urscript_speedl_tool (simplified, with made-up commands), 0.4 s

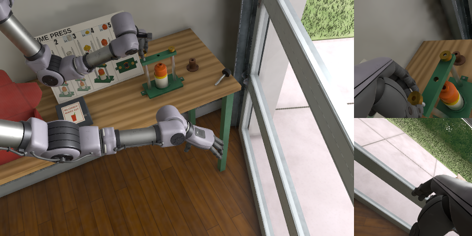R 32 898 596, 0 100 0, 100 0 4, 96, tips 15 -12 123, 26 105 124, 5 106 125, -16 106 122, -40 102 103. L -188 741 963, 0 100 0, -12 0 -99, 20, tips 15 -30 124, 22 -66 125, 5 -65 125, -12 -42 56, -28 -39 51. Base. Camera 961, -5 77 64, 100 7 0

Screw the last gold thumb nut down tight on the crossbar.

right: speedl(in_tool([0.000, 0.000, 0.000, 0.00, 0.00, 0.00]), a=5)
right: rq_move(0)
right: set_thumb([0.000, 0.000, 0.000])
right: set_index([0.000, 0.000, 0.000])
right: set_middle([0.000, 0.000, 0.000])
right: set_ring([0.000, 0.000, 0.000])
right: set_little([0.000, 0.000, 0.000])
left: speedl(in_tool([-0.002, 0.001, 0.003, -0.01, 0.00, -0.04]), a=5)
left: rq_move(240)
left: set_thumb([0.000, 0.000, 0.000])
left: set_index([0.000, 0.000, 0.000])
left: set_middle([0.000, 0.000, 0.000])
left: set_ring([0.000, 0.000, 0.000])
left: set_little([0.000, 0.000, 0.000])
set_base([0.000, 0.000, 0.000])
